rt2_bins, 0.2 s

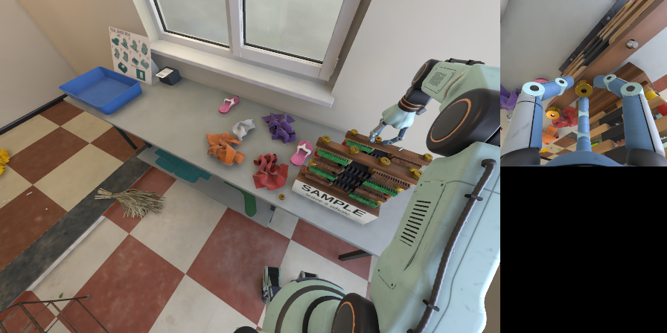R 585 -225 255, 0 0 -100, -99 11 0, 36, tips 0 -26 146, 23 13 147, -22 13 147. Base. Camera 42 220 774, 54 8 -84, 14 -99 0

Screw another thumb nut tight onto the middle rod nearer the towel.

0 128 128 128 128 128 216 191 128 128 128 128 128 128 128 128 128 128 128 128
